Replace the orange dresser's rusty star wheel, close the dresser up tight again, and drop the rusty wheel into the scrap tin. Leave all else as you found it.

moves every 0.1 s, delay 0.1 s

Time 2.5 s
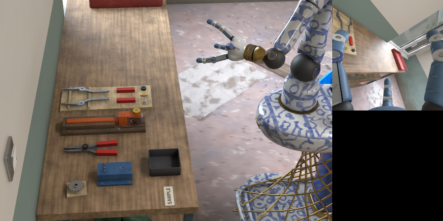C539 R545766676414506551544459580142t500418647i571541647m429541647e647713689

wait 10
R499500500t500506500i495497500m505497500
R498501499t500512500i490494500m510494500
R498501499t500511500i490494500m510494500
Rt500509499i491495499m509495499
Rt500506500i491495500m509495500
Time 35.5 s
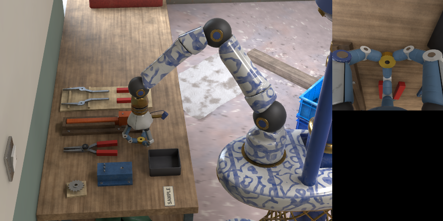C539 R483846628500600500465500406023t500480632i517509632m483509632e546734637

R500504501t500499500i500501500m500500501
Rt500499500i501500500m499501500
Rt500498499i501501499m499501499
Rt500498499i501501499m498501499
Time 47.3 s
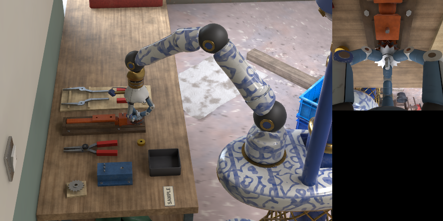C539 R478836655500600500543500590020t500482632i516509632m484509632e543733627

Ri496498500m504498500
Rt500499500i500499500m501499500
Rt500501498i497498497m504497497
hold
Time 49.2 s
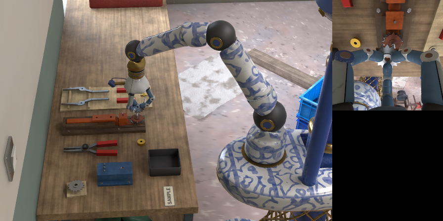C539 R479823650500600500543500590016t500483632i513508632m486508632e549727623

R509509462
R510509460
R509508463
R507505472
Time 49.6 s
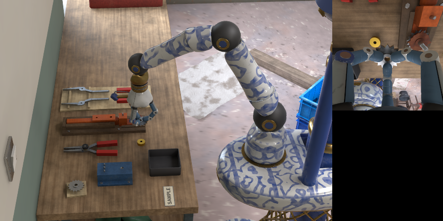C539 R483827633499600500543500590016t500483632i513508632m486507632e552724616

R505503482
R502502491
hold
hold
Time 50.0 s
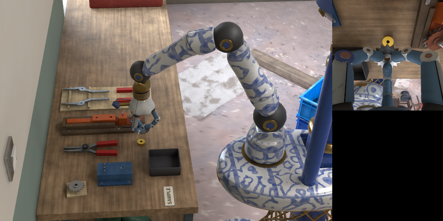C539 R484828628500600500543500590016t500483632i513508632m486507632e553724615

hold
R498506501
R497513502
R497521501
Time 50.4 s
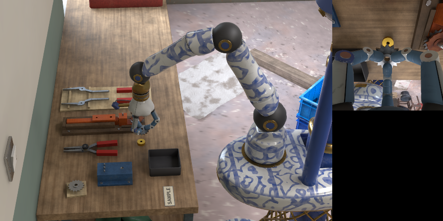C539 R483831628500600500543500590016t500483632i513508632m486507632e551725615

R499526500
R500523500
R501517500t500505497i494496496m506496496e492505505
R501510500t500502499i498499499m502499499
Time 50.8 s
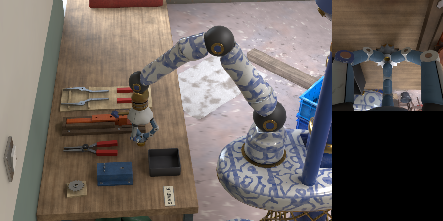C539 R483841628500600500543500590016t500483632i513508632m486507632e546728616

R500504500t500499500i501500500m499500500
R500501500t500498500i501501500m499501500
Rt500497500i502501500m498501500
Rt500495500i505503500m496503500
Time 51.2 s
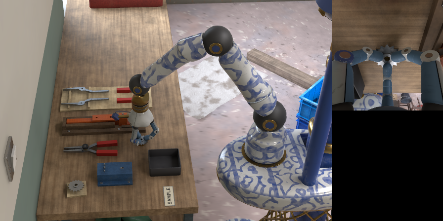C539 R483842628500600500543500590018t500482632i514508632m485508632e546728617

Rm496503500
hold
R500498500
R500491500
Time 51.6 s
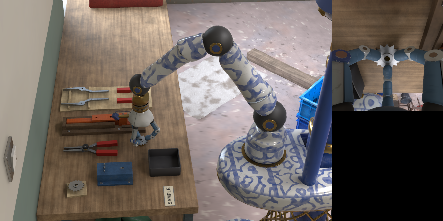C539 R483842628500600500543500590027t500478632i518511632m482511632e546728617

R500483500
R500474500
R500469501
R499471504
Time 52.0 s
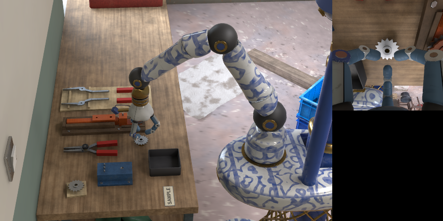C539 R483831628499600500543500590028t500478632i518511632m481511632e551725616

R498477510
R497485517
R495493525
R493499532
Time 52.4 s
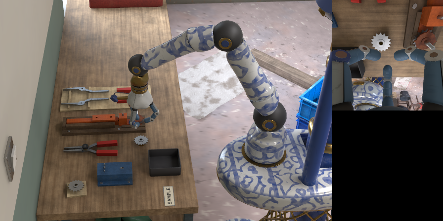C539 R482824636500600500543500590028t500478632i518511632m481511632e552724618

R492502537
R493503537
R494503534
R495502525
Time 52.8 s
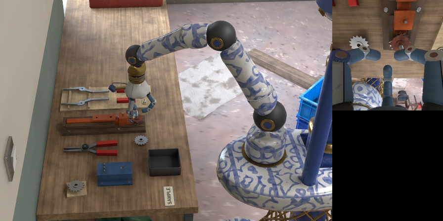C539 R479825651500600500544500590028t500478632i518511632m481511632e547728624

R497500515
R499500506
hold
hold
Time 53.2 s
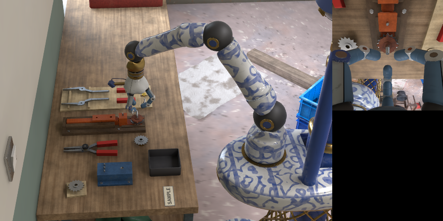C539 R478826655500600500544500590028t500478632i519511632m481511632e546729626

hold
R499506500
R499514500
R500521500
R500523500
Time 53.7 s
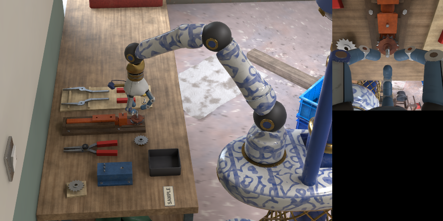C539 R478830655500600500543500590028t500478632i519511632m481511632e544731626

R500520500
R500515500
R500509500
R500505500
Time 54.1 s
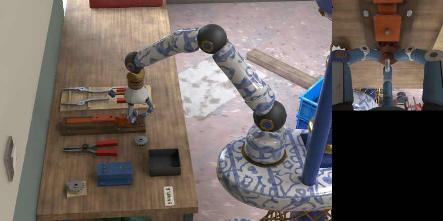C539 R478838655500600500543500590028t500478632i519511632m481511632e542733627

hold
Rm499500501
Rt500503501i499499501m501499501
Rt500505501i497498501m503498501
Rm504498501
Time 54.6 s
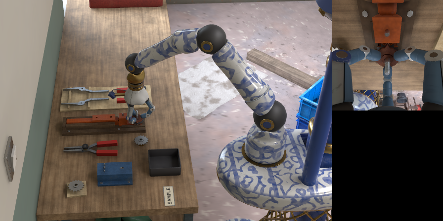C539 R478838655500600500543500590024t500480632i517510632m482510632e542733627

Rt500504500i496498500m504498500
Rt500504500i496498500m504498500
Ri496498500m504498500
Rt500499499i499500499m501499499
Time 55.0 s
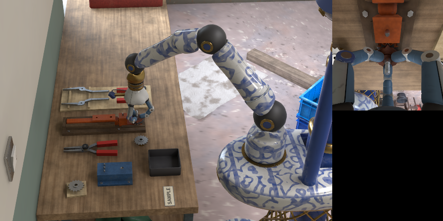C539 R478838655500600500543500590016t500484633i514508633m486509633e542733627

Rt500501498i497498497m504497497
hold
Ri497499499
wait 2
R500497500
R500493500
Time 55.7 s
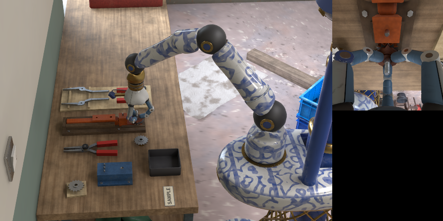C539 R478838655500600500543500590016t500483632i513508632m486508632e542733627

R500487500t500502499i497498498
R500483499t500503499i496497497
R500482499t500503498m505497497
R500482500t500505498i494496496m506496497
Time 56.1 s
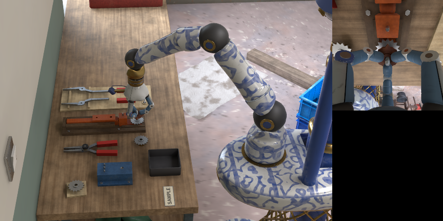C539 R478832655500600500543500590016t500484632i513508632m486508632e544731626

R500482501t500504498i495496496
R500482500t500505498i494496496
R501480499500499501500t500505497m507496496
R503479496500498502500t500506496i492495495m508495495
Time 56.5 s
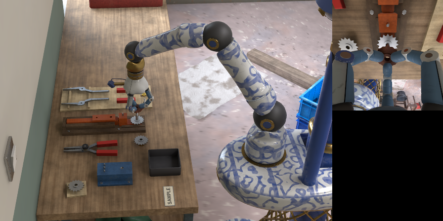C539 R478823655499600500543500590016t500484633i513508632m486508632e547729625

R506483490501495506500m508495494
R509487483503491511500
R513491477504488515500i492495494
R515495473505485518500t500507496
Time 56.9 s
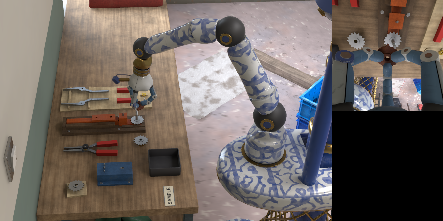C539 R481818648484599503531502595016t500483633i513508632m486507632e560720620

R517498470507484520500
R519499467509483520500
R521501462510481518500
R522503459511479515500
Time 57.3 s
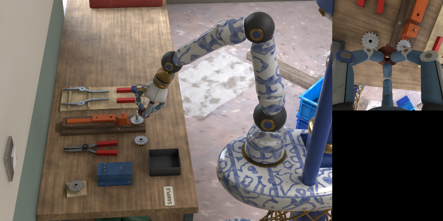C539 R488817633454589508505494600016t500484633i513508632m486507632e581714612

R522507457511478510500
R522511457510479504500
R520514458507479497500
R519515459506479493500
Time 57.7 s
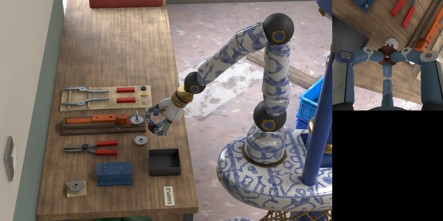C539 R497821614446584504474478594016t500484633i513508632m486507632e590713608

R517515462504480492500
R514514467503483492500
R510510476502487494500
R506506484501492496500
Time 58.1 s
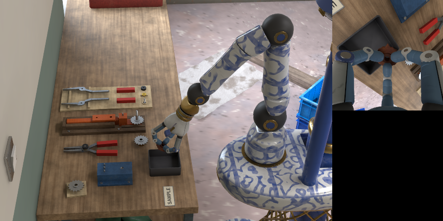C539 R503827600455589497449477583016t500484633i513508632m486507632e588713608

R504503492500496498500i493494494
R501501497
hold
hold
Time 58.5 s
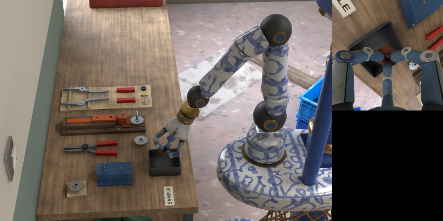C539 R504828598456590495445478581016t500483633i514507632m487507632e588713608

R500506500
R500513500
R500514500
R500512500t500505496i494496496m506496496
